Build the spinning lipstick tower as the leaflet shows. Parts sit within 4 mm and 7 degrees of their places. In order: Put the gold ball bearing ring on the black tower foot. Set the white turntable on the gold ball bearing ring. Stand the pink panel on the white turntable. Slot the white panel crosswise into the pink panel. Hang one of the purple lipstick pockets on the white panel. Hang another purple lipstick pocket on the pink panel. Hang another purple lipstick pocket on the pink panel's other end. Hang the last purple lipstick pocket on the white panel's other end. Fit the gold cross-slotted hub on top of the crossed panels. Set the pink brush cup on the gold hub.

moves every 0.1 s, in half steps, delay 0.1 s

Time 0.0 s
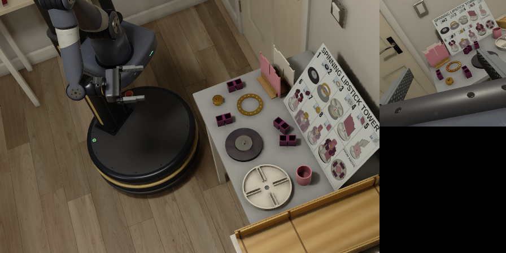C557 R405841517599510506504513401110e353757548

hold
R510490502
R527474506
R552474510499500503500
R580492513499500507500
R596510515498502510500
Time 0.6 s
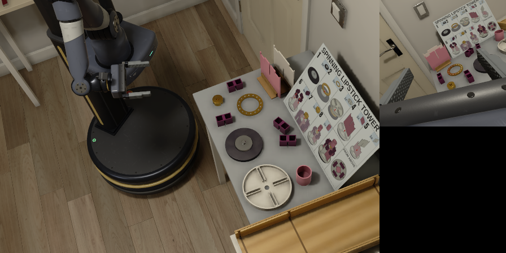C557 R413837519599512506504513401110e357755553

R601522517497502512500
R599532516496502515500
R599540516495504518500
R596544515495504519500
R594550515494504522500
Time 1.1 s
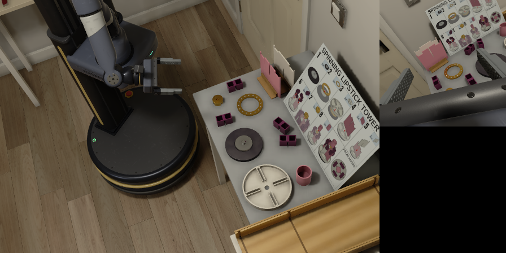C557 R440845523597526503501510401110e371754556

R591554513495504524500
R590556511495504524500
R588560512495504524500
R586564512495504524500
R580566513494504522500
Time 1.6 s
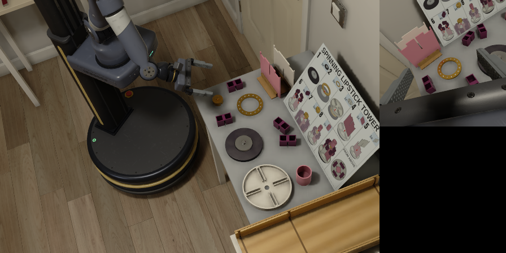C557 R465861526589546499496505400110e387757557

R577570510496504521500
R572576510497502519500
R569580509496502517500
R560584508498502514500
R550588509499502512500
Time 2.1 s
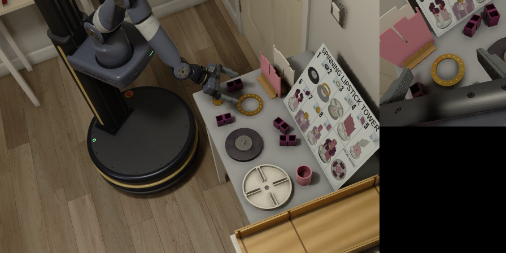C557 R485881529579561496494501400110e407767555

R535584504499502507500
R519570503
R507544501
R500520500500500500500
hold
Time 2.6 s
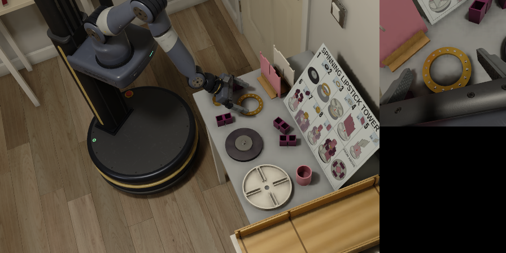C557 R492899531576565495493500400110e421781551

hold
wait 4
R498496501
hold
hold
R498502501
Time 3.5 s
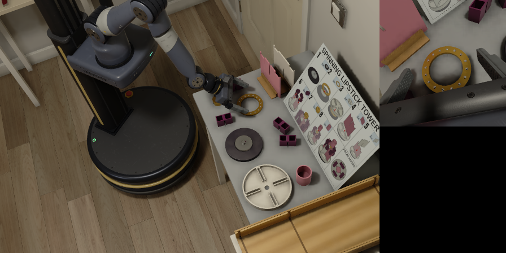C557 R492899531576565495493500400110e421782551

R501518502
R506534504499500503500
R512540503
R513536501
R508522499
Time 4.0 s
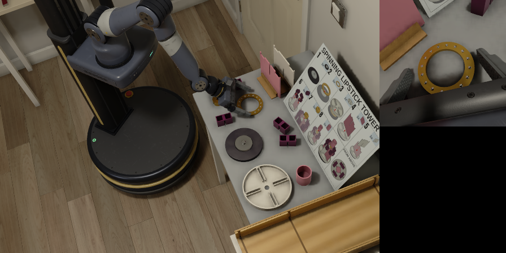C557 R494907531575566495493500400110e425786550

R502508499
R498500501
hold
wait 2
R498498501500500500460
R498498501500500500460
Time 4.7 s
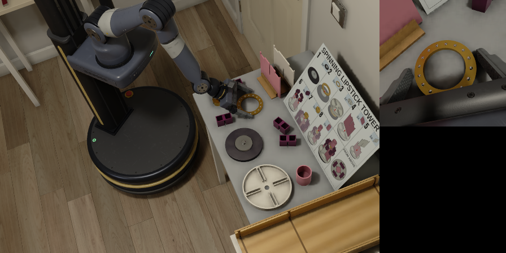C557 R495909531575566495493500400110e426789550

R498498501500500500460
R497498499500500500490
R498488496500500500490
R497466493500500500490
R494450476500502500500
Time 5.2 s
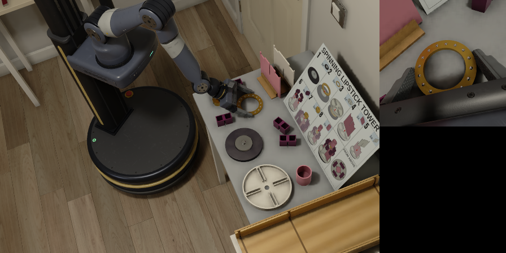C557 R495908531575566495493500400101e426789550

R489446450502504499500
R485454426501506497500
R480464410499508498500
R480476404500508500500
R479486402500510500500
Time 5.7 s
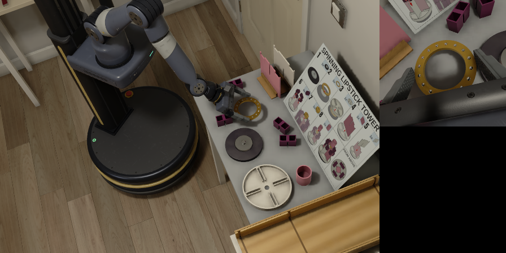C557 R492896516575566492489500401101e417782546

R480496404500510500500
R481502406500508500500
R482512418500506500500
R488520442
R491520465
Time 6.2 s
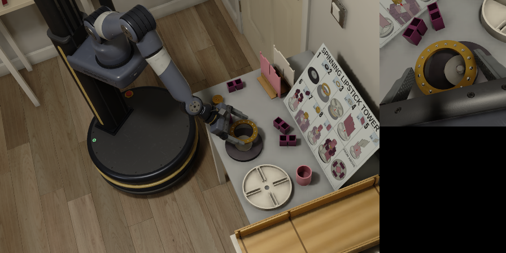C557 R487896491574566487481501402101e411787534

R495510485
R499502498
hold
hold
hold
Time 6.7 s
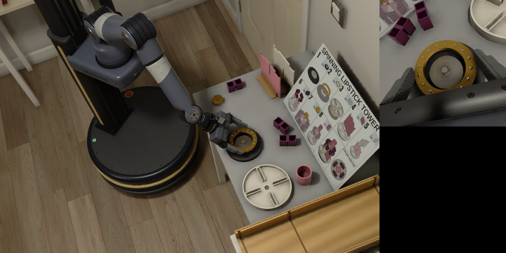C557 R486899486574566486481501402101e411790531

hold
R499510503499500498500
R499522503497500499500
R499526503
R498518501
R498512501
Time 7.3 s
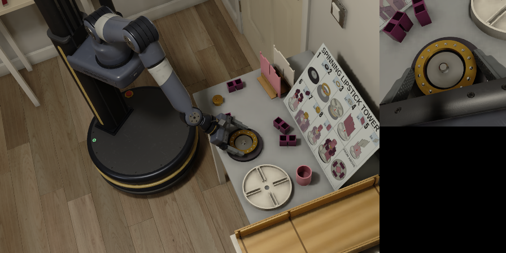C557 R486904486574565485481500402101e413793530

hold
R498500501
hold
hold
R498498501500500500510
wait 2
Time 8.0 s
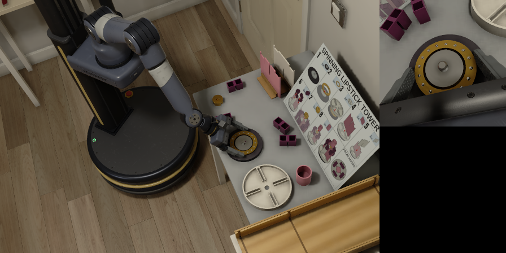C557 R486905486574565486481500402103e413795529

hold
R501486497500502500500
R503462492497504499500
R509452481496512502500
R513460466497524503500
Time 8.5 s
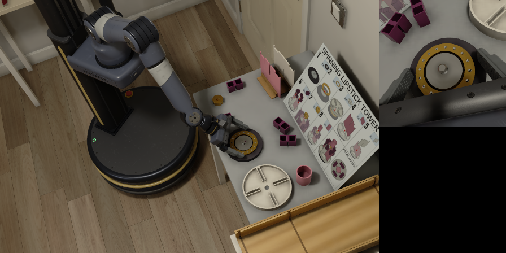C557 R487902485574565484479499402110e412792531

R517474455497534503500
R514484457497536503500
R513490464498536505500
R513492464500538504500
R510494469499534503500
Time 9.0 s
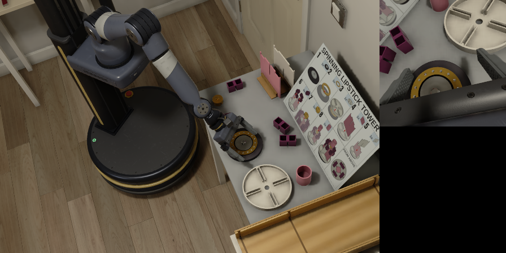C557 R491896475564567462453496412110e415790535

R506494478498524501500
R504496485500518500500
R502496486498516501500
R504496485497516499500
R506496480497522497500
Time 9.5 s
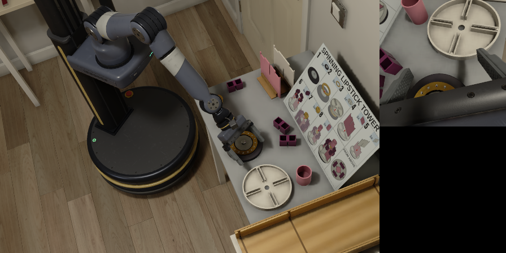C557 R493895469552568448434494425110e419792538

R506498473497532497500
R508498468496536495500
R509498466498536495500
R510502463497536493500
R514504461494534492500
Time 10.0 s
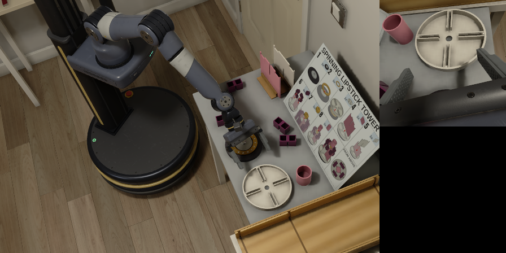C557 R495895461538565434415495447110e425798539

R514508461493528490500
R514514463494520492500
R508512474496512495500
R503506488
hold
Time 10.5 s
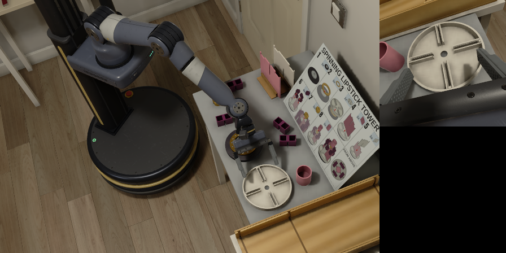C557 R499898452525560424405499468110e430811538

hold
hold
R499502498500500500460
R501508497500500500460
R500510496500500500460
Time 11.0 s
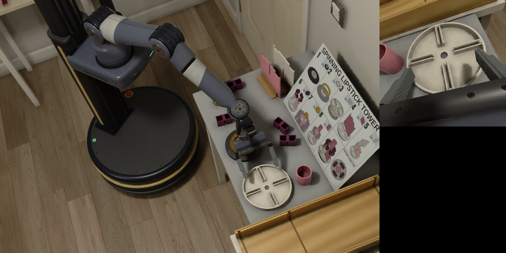C557 R499898451525559424405499468105e430812537

R500508496500500500460
R498508496500500500460
R500512496500500500460
R502522490500500500465
R503530488
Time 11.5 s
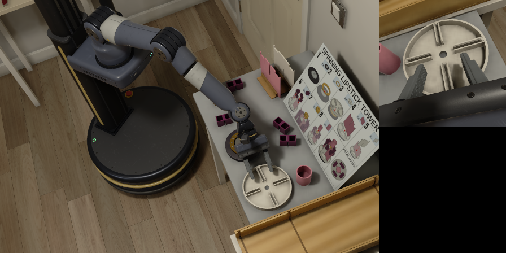C557 R500902450525560424405499468055e431815537

R500522491
R500506496
R500500500
hold
hold
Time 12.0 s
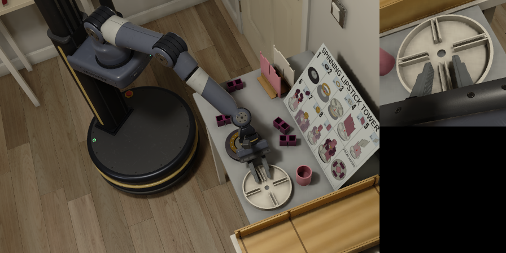C557 R500907448525560424405499468034e431821535

hold
R498498501500498500466
hold
hold
R498498501
hold
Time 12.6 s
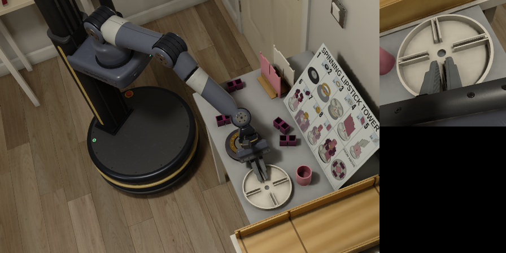C557 R500907448525560424405499467013e431821535

hold
R497484503
R495462509
R488442527499500498500
R477438556
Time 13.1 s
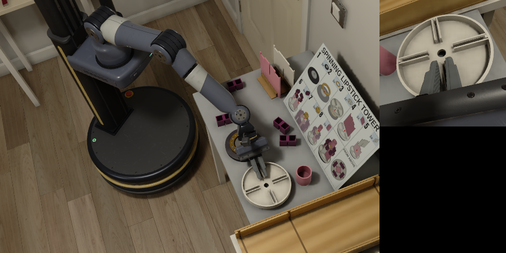C557 R499902449526560424406499467013e431817536

R467446580
R460460594
R458474599
R457486602
R457496600
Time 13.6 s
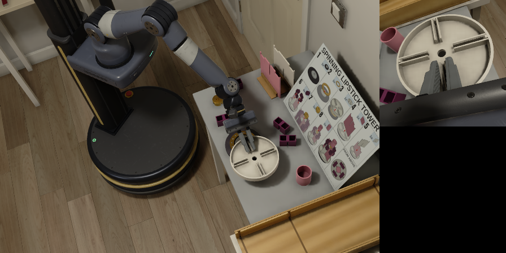C557 R490891472526559424406499467013e427794546

R458504599
R465514585
R474524564
R482526539
R490514517
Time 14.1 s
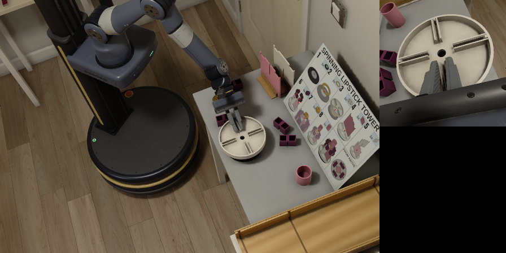C557 R482894494526559424406499467013e428785557

R495504504
hold
hold
hold
R506504493
R511512486
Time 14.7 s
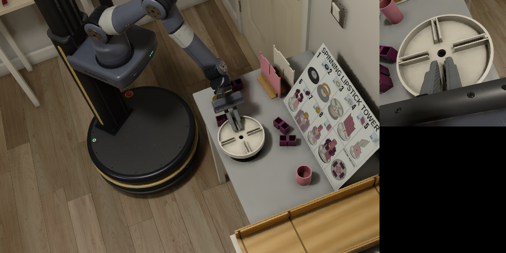C557 R481896495526559424406499467013e429786558

R506516489497500499500
R500516496
R498510501
R500504500
R498500501
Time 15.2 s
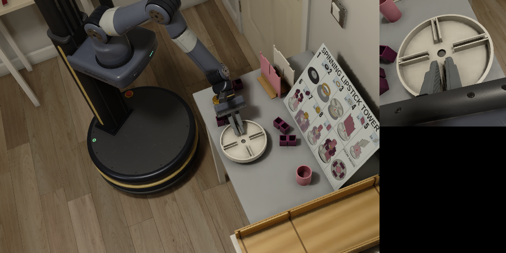C557 R483900493526558423405499467013e431790556

hold
hold
R498500501500500500517
hold
hold
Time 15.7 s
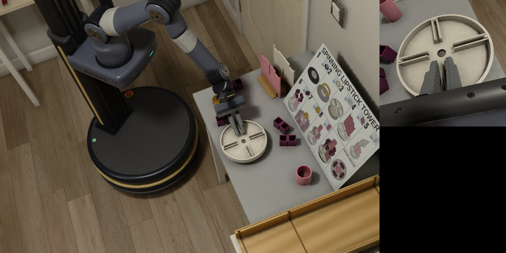C557 R483900493526558423406499467013e431791556

hold
hold
hold
R498486501
R498462501
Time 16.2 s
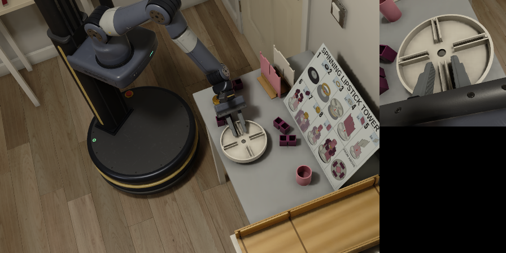C557 R483900493526558423406499467030e431791556

R502436510
R507418525502498499500
R514412546503498501500
R521420563503498501500
R527434576501496502500
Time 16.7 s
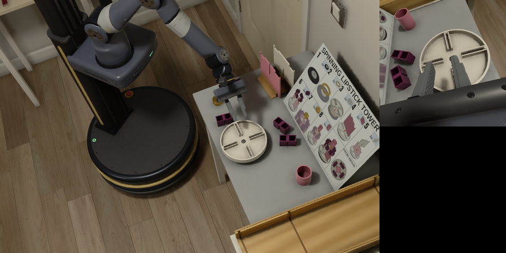C557 R485881500527559424406499466030e424778563

R529444581503496501500
R532452588503496501500
R533462590503496501500
R535468594502496499500
R537472593502496499500
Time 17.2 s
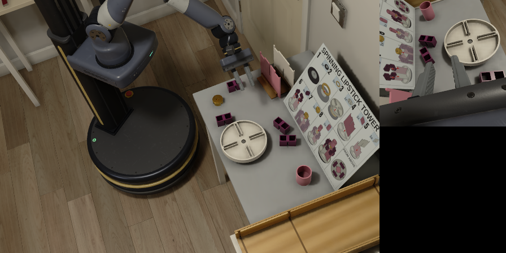C557 R494868524529561426407499463030e421770577

R537478595503496501500
R538484597503496501500
R539492594503496501500
R540500592
R536512578502498499500
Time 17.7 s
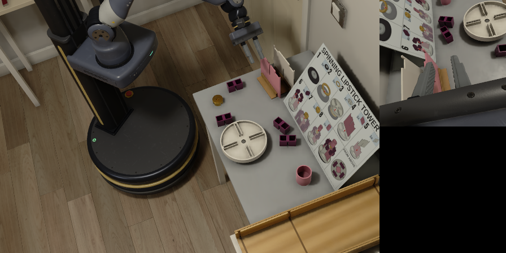C557 R505864550531563428409498459030e423770590

R530524554
R518524527
R508514509
R500504500
hold
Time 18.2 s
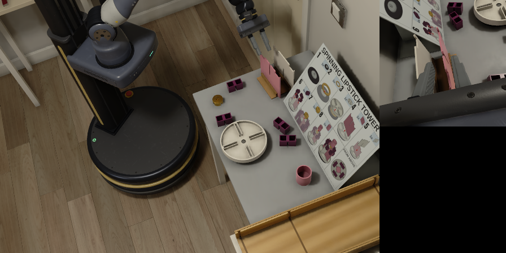C557 R512869560531563429409499459030e428776596

hold
hold
R501512493501500502500
R505526487
R508534483
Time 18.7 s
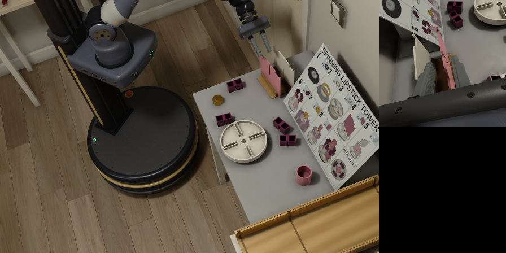C557 R512871559531564429409498459030e429777596

R506534484
R504534483
R502528486
R501518493
R501506497
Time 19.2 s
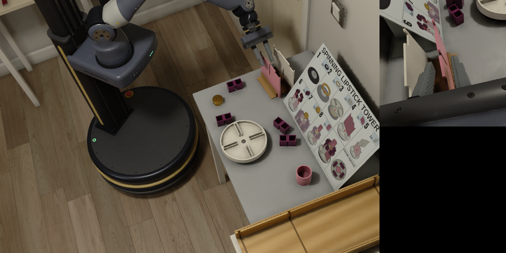C557 R514880555531564429409498459030e434783594

R497500499
hold
R497498499
hold
R497498499500500500470
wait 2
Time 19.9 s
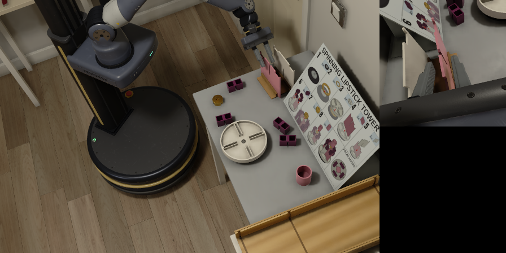C557 R514881555531564429409498459029e435784594

hold
hold
hold
R497494499
R497472499
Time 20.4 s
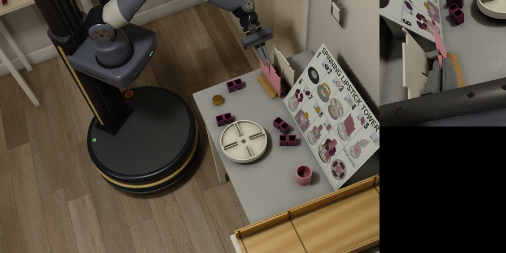C557 R514881555531564429409498459004e435784594

R495446493
R485428472
R473424444500502500500
R461438421500504500500
R455456406500506500500
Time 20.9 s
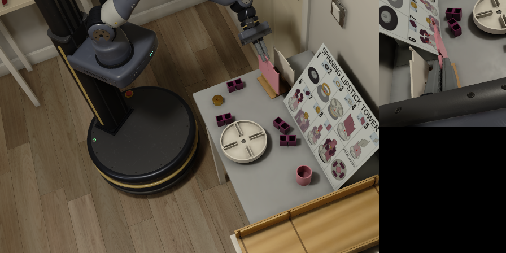C557 R511867549530564429409498459003e428775591

R454472400
R453480398499504498500
R450488397499506498500
R449494398500506500500
R451500399500506500500
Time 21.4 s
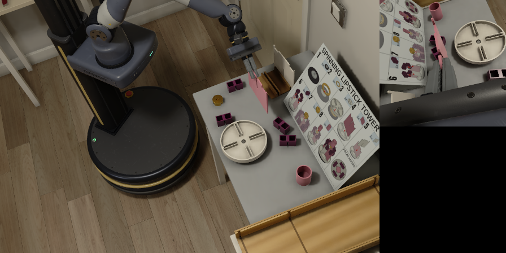C557 R499860523528564428407499463003e419768579

R452506401
R452516401500504500500
R454524405500504500500
R467530429
R476534451
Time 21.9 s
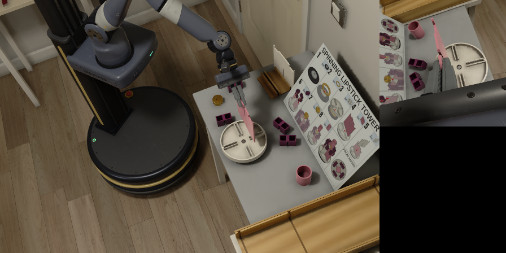C557 R487864496525565428406499467003e415769565

R488524477498502501500
R494510496
hold
R498498501
hold
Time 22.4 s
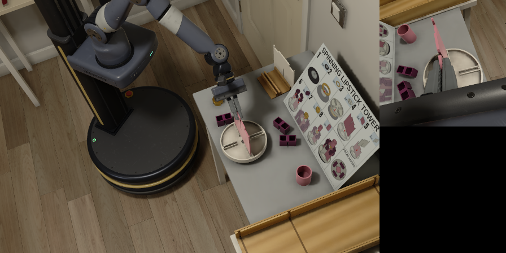C557 R484869489524564427405498468003e416772561

hold
R498506501499500498500
R499516503
R499522503
R498520501
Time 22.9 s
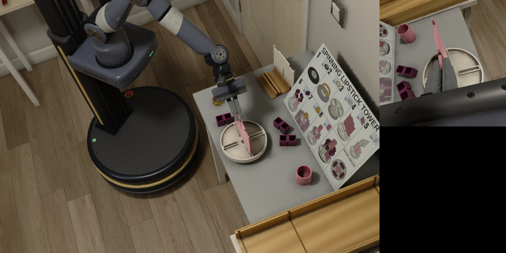C557 R484871489524564427405499468003e417772561

R498512501
R498504501
R498500501
hold
hold
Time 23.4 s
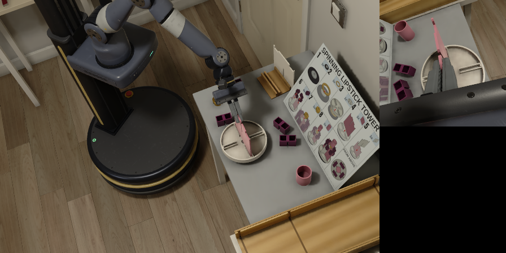C557 R484875489524564427405499468003e419774560

R497498499502500499527
hold
hold
hold
hold
hold
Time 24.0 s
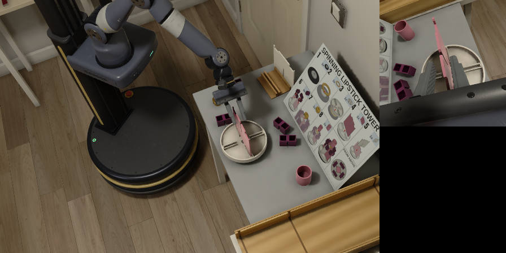C557 R484875489524564427405499468030e419774560

R498486501
R496464502
R503442512
R513430534499498498500
R526436559
